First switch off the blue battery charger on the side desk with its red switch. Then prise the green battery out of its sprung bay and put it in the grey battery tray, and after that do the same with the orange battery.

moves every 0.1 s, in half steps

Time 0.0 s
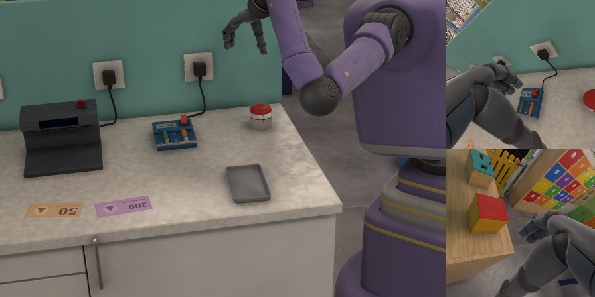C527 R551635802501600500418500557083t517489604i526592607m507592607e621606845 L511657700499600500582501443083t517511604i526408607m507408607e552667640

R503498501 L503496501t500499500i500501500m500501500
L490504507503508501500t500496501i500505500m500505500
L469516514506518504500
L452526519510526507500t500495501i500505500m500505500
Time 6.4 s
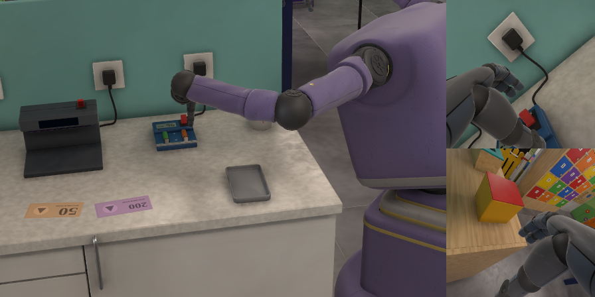C527 R551662802501600500418501557083t517489604i526592607m507592607e609636852 L470709718495595531516531406074t517504606i526415607m507415607e538679649

L504504500
L504508500
L504508500
L504508500
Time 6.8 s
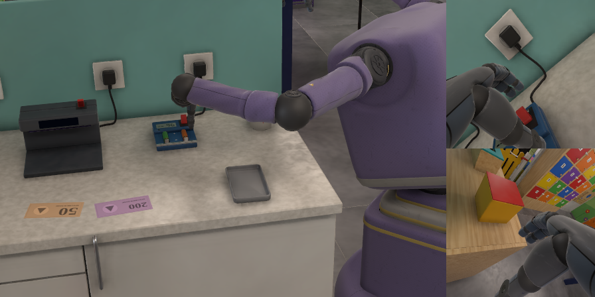C527 R551663802501600500418501557083t517489604i526592607m507592607e609636852 L470711718495595531516531406074t517504606i526415607m507415607e538679648

L504508498
L504508498
L503508501
L503508501
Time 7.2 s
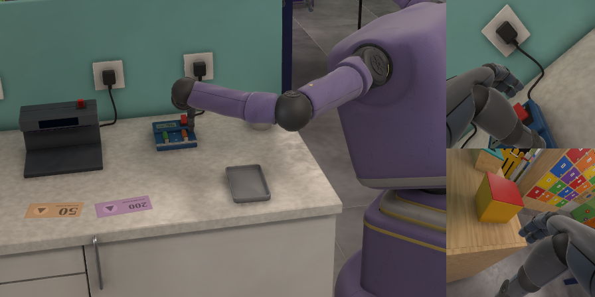C527 R551662802501600500418501557083t517489604i526592607m507592607e609636852 L470714718495595531515531406074t517504606i526415607m507415607e538680648

L504508500
L504508500
L504508500
L504496498
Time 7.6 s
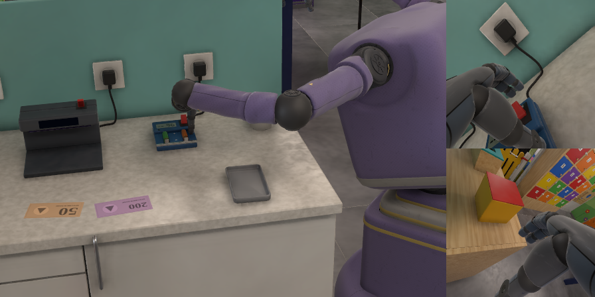C527 R551662802501600500418500557083t517489604i526592607m507592607e609636852 L470715718495595530516531406074t517504606i526415607m507415607e538679649

hold
hold
hold
Lt500501500
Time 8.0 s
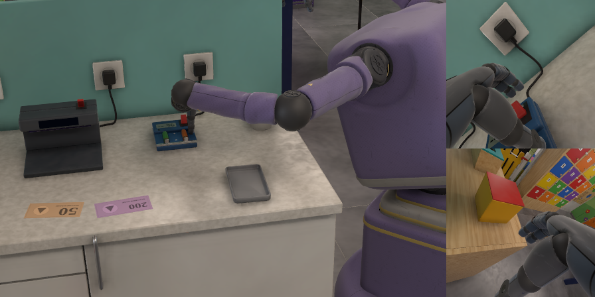C527 R551663802501600500418501557083t517489604i526592607m507592607e609636852 L470715718495595530516531406074t517504606i526415607m507415607e538679649

hold
Lt500497500i500502500m500501500
L503498501t500487501i500509500m500505500
L501500502t500478501i500515500m500508500
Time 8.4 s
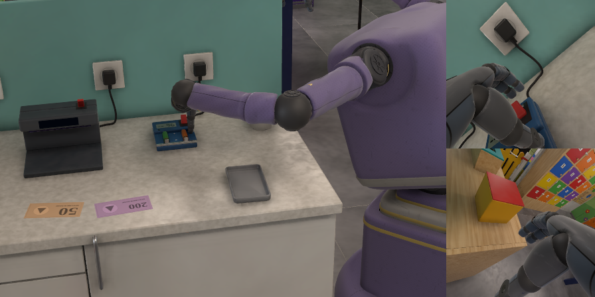C527 R551662802501600500418500557083t517489604i526592607m507592607e609636852 L470715718495595531516531406063t517497606i526419607m507419607e538679649

L501502502t501469498i500522498m500512500
L502500504t501478497m500509500
L502498504t500510499i500499500m500499500
L503500501t499510499i500501500m500501500
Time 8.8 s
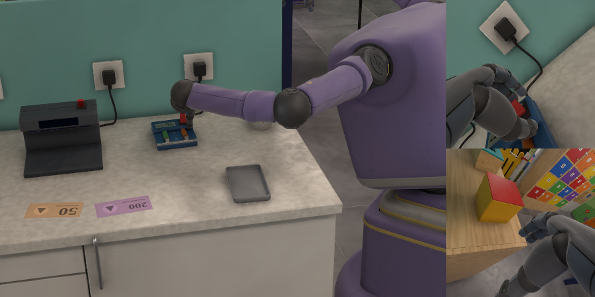C527 R551662802501600500418500557083t517489604i526592607m507592607e609636852 L469715719495595530515531406043t517486606i526428607m507428607e537678649

L503502497t499512499
L506500493t500498500i500502500
L507500490t500486499i500508499m500504500
L505502491t501476496i500516497m500508499
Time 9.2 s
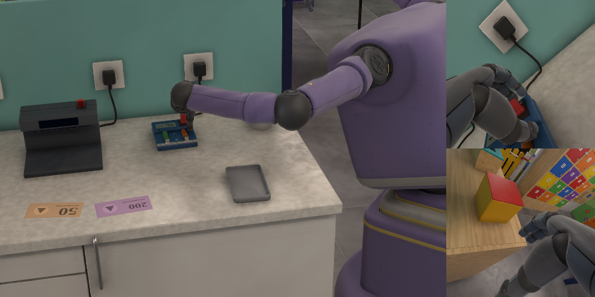C527 R551663802501600500418501557083t517489604i526592607m507592607e609636852 L470716717495595530515531406040t517485605i526429607m507429607e538679649

L505500491t502471492i500521495m500511498
L506500493
L506500493t502474491i500521494m500511498
L505502496t502481493i500517495m500509498
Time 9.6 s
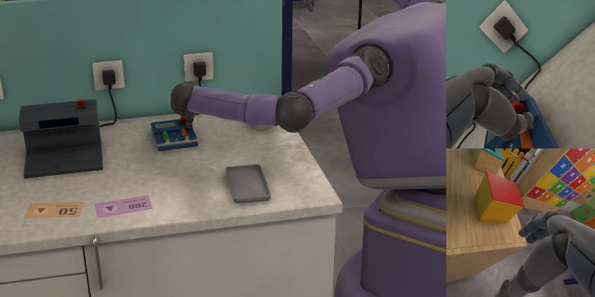C527 R551663802501600500418500557083t517489604i526592607m507592607e609636852 L470716716495595531515531406021t518473604i526437606m507437606e538680648

L505502496t501485495i500515496m500508499
Lt500490497i500511497m500505499
Lt500495499i500507499m500503500
Lt500498499i500505499m500502500
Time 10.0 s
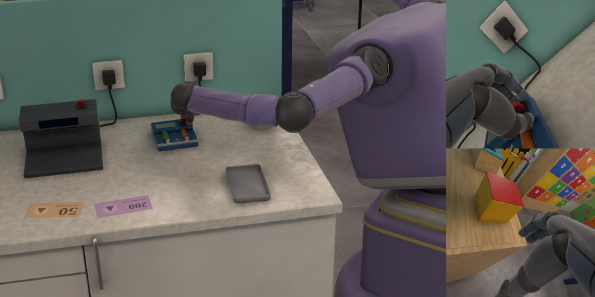C527 R551663802501600500418501557083t517489604i526592607m507592607e609636852 L470716716495595531515531406022t518474604i526437606m507437606e538680648

Lt499500500i500503500m500501500
Lt499502501i500502500m500501500
Lt500501500i500501500
L505500498t500499500i500501500m500501500
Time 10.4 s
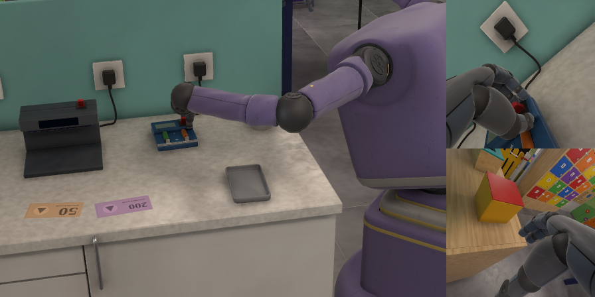C527 R551663802501600500418501557083t517489604i526592607m507592607e609636852 L470716716495595531515531406023t518474604i526436606m507436606e538680648

L503488497t500502500i500498500m500498500
L498462495t500504500i500496500m500496500
L493446494499496498500t500502500i500499500m500498500
L490456493496486495500t500515501i500491500m500490500
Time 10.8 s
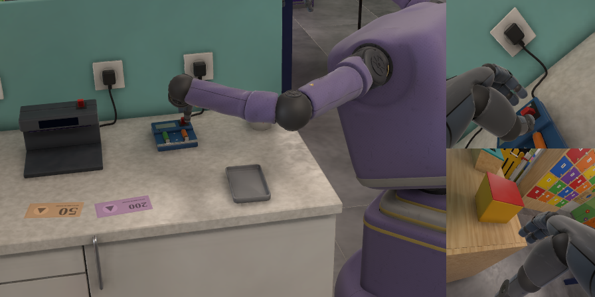C527 R551662802501600500418500557083t517489604i526592607m507592607e609636852 L468709714495595530518530406028t517477604i526433606m507433606e538679648

L490476493492478492500t500517501m500492500
L493486494492472492500
L496490495493468490500t499508500
L496492495493466488500
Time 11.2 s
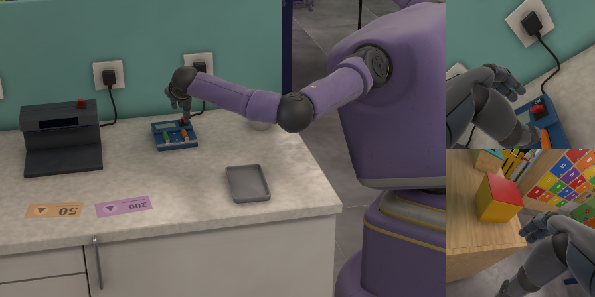C527 R551662802501600500418500557083t517489604i526592607m507592607e609636852 L466707713497597524540523411052t517493605i526425606m507425606e539680648

L494494496491468489500
L493496494491468491500t500501500
L490494493491468491500
L490496493493468488500
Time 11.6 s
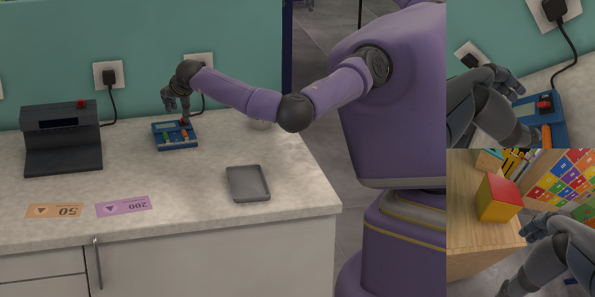C527 R551662802501600500418501557083t517489604i526592607m507592607e609636852 L464706711500599517562514423054t517494605i526425606m507425606e539680648

L490496491493468488500
L488496492491468489500
L488496492491468489500
L490498491491466489500
